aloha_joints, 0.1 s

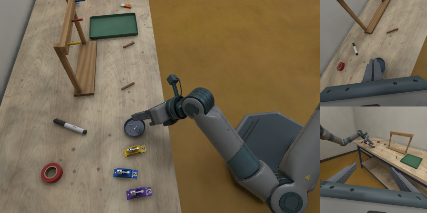R joints 56 37 -31 97 -66 80 -36, 611 -102 234, -6 92 -39, 99 1 -13, 128. L joints -10 55 29 117 -138 75 -9, 547 651 67, 70 25 -66, -8 -90 -43, 3. Torso joints 672. Camera 234 914 734, 34 -43 -83, -78 -62 0
[-0.173, 0.959, 0.510, 2.049, -2.408, 1.301, -0.165, 0.02, 0.975, 0.647, -0.545, 1.685, -1.148, 1.389, -0.637, 1.00, 0.672]

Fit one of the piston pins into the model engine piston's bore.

[-0.129, 1.053, 0.370, 2.088, -2.561, 1.427, -0.103, 0.00, 0.974, 0.647, -0.545, 1.685, -1.148, 1.389, -0.637, 1.00, 0.672]
